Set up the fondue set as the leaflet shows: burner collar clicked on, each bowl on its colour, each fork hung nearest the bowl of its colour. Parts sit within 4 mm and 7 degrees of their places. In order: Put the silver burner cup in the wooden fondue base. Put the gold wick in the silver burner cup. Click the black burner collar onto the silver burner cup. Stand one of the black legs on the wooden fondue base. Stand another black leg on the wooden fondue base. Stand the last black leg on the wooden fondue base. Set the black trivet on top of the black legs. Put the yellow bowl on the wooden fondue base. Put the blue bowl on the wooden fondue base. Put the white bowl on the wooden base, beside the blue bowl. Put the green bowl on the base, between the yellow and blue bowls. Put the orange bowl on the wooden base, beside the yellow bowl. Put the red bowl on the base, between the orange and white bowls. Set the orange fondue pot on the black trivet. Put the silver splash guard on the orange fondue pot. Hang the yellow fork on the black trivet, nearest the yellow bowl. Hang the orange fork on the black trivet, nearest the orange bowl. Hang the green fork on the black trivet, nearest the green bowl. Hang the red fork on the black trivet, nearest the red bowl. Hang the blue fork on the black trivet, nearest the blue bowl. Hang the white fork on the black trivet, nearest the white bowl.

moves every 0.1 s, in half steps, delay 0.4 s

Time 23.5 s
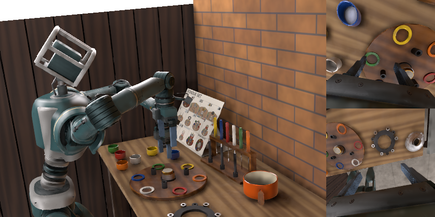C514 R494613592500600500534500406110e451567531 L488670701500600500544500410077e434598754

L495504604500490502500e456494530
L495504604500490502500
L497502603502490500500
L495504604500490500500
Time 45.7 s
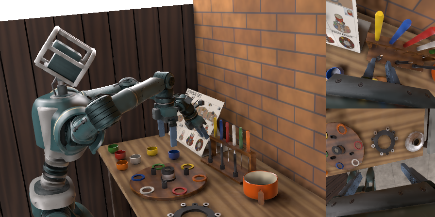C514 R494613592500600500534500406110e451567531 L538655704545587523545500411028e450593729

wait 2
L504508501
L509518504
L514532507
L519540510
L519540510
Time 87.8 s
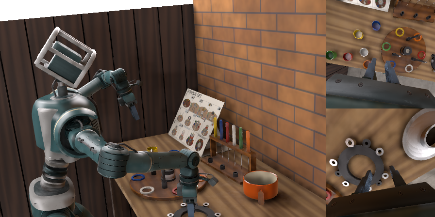C514 R511678569500600500488500401050e455602524 L456624709524597508533500406026e409588770

L455502600496500517500e412520512
L456502598496500517500e425516505
L465500580495500515500
L474500557496500511500
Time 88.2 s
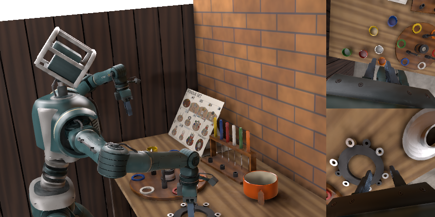C514 R511678569500600500488500401050e455602524 L446625731511599504533500406026e386594777

L486500530
hold
L500500502
hold
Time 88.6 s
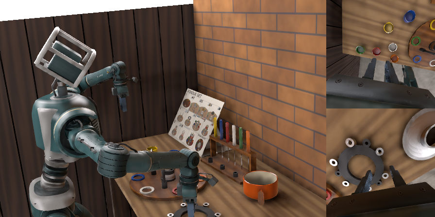C514 R511678569500600500488500401050e455602524 L438625748501600499533499406026e374597777

R500502500
R500508502
R503518503
R503532503e516496507
R501542504e516498509
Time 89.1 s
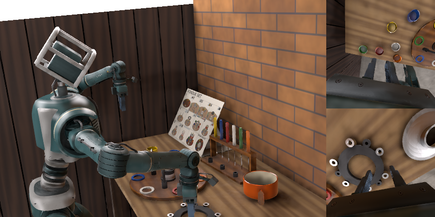C514 R511678569500600500488500401050e455602524 L438625750500600500533500406026e373597777

R500542502e516502507
R500534500
R500520500
R500512500500500500460
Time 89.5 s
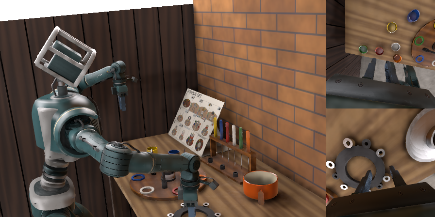C514 R512684570500600500488500401050e458602526 L438625750500600500533500406026e373596777

R500506500500502500460
R500504500500502500460
R500502500500500500460
hold
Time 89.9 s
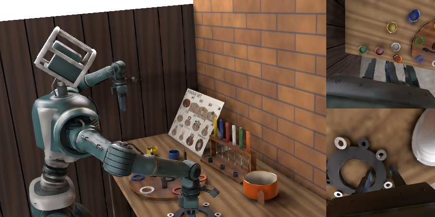C514 R512689570500600500488500401049e460602527 L438625750500600500533500406026e373597777

hold
hold
hold
R498478500
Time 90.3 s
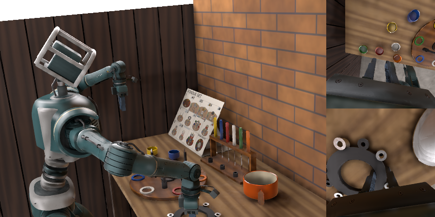C514 R512690570500600500487500401028e460603527 L438625750500600500533500406026e373597777

R499454506500496500500
R499432533502488500500
R494422557502480500500
R494420575502474500500 L500500500
R491426580502470502500
R490428582502468502500
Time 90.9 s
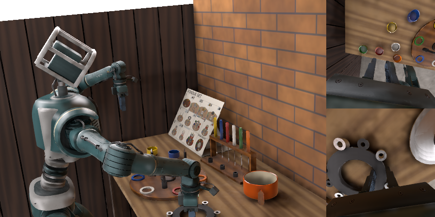C514 R511684571500600499489499401028e459602526 L438625750500600500533500406026e373597777

R492426582502470500500
R492426584502470500500
R492430584502470502500e543464544
R491440586502470502500
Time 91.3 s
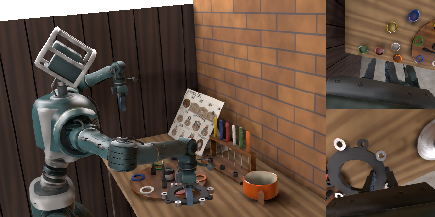C514 R510668587499600499510499401028e465598531 L438625750500600500533500406026e373597777

R490448590502470500500
R489462595500470500500
R489474599500470502500
R488486603502470502500e543476581
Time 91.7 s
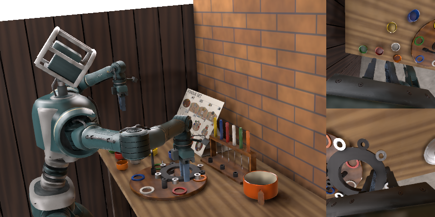C514 R508653605500600499533499405028e474591541 L438625750500600500533500406026e373597777

R487494605502470500500
R487496605502470500500
R489500605502470502500
R490510590502474502500
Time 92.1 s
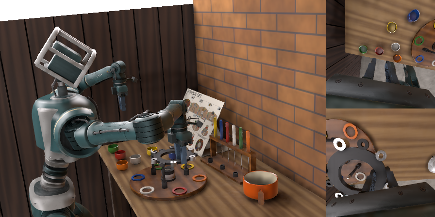C514 R505646626499600498553499415028e485586558 L438625750500600500533500406026e373597777

R491518568502480502500
R496522536
R498522511502496500500e503504512
R500516500
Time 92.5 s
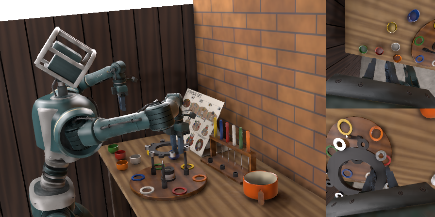C514 R503646648500600498571499429028e492585578 L438625750500600500533500406026e373597777

R500504500
hold
R500498498503500503500
hold
